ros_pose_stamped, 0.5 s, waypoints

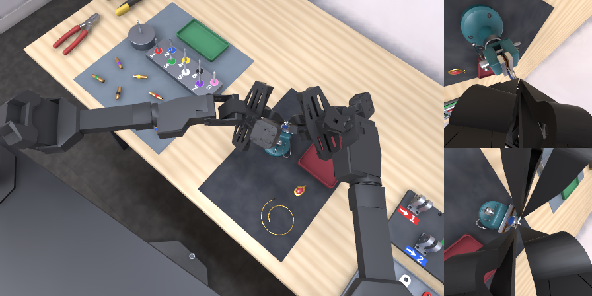R 580 -123 139, 25 48 -84, 39 75 54, 5. L 565 -94 135, 58 -61 -54, 74 12 66, 2. Camera 209 -135 771, 33 17 -93, 55 -84 4
right_pose: {position: {x: 0.5800, y: -0.1225, z: 0.1389}, orientation: {x: 0.227, y: 0.932, z: 0.274, w: 0.065}}
right_gripper: {position: 0.0052}
left_pose: {position: {x: 0.5651, y: -0.0941, z: 0.1350}, orientation: {x: 0.663, y: 0.575, z: 0.026, w: 0.479}}
left_gripper: {position: 0.0019}

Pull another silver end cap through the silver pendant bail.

right_pose: {position: {x: 0.5800, y: -0.1226, z: 0.1390}, orientation: {x: 0.227, y: 0.932, z: 0.274, w: 0.065}}
right_gripper: {position: 0.0053}
left_pose: {position: {x: 0.5652, y: -0.0925, z: 0.1349}, orientation: {x: 0.664, y: 0.577, z: 0.028, w: 0.475}}
left_gripper: {position: 0.0007}
